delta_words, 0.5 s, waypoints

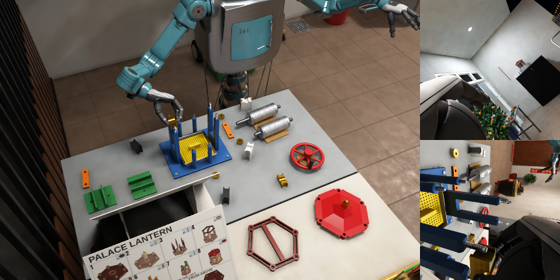R -147 1012 948, 33 64 -69, 90 1 44, 19, tips 16 31 124, 21 65 125, 5 65 124. L 807 886 1342, 39 71 -59, -39 71 59, 96, tips 15 12 123, 21 -106 124, 4 -106 125. Base. Camera 1246, 0 76 65, 100 0 0

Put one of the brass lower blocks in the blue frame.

R down 28 tipaway 0 close 15t502525491i499480493m499493498 L right 0 tipaway 0 B500500500
